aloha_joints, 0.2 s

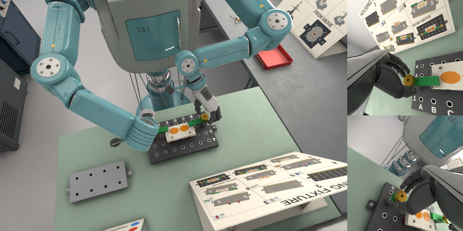R joints 86 18 -93 65 116 -97 -119, 452 -109 95, -1 1 -100, -97 25 1, 35, tips 16 22 124, 24 71 125, 6 72 125. L joints 83 23 -97 113 43 -106 125, 453 102 95, 0 -1 -100, -81 -58 0, 35, tips 15 -22 125, 23 -71 125, 7 -72 126. Torso joints 306. Base. Camera 777 -79 719, -50 9 -86, 26 97 -4
[1.443, 0.398, -1.695, 1.980, 0.749, -1.852, 2.189, 0.36, 0.015, -0.022, 0.125, 0.023, -0.071, 0.125, 0.007, -0.072, 0.126, 1.494, 0.310, -1.623, 1.131, 2.019, -1.699, -2.071, 0.37, 0.016, 0.022, 0.124, 0.024, 0.071, 0.125, 0.006, 0.072, 0.125, 0.306, 0.000, 0.000, 0.000]

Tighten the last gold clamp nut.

[1.444, 0.396, -1.698, 1.979, 0.750, -1.852, 2.185, 0.32, 0.015, -0.025, 0.125, 0.024, -0.069, 0.125, 0.007, -0.069, 0.126, 1.496, 0.310, -1.625, 1.132, 2.015, -1.697, -2.067, 0.34, 0.016, 0.024, 0.124, 0.024, 0.069, 0.125, 0.006, 0.070, 0.125, 0.306, 0.000, 0.000, 0.000]
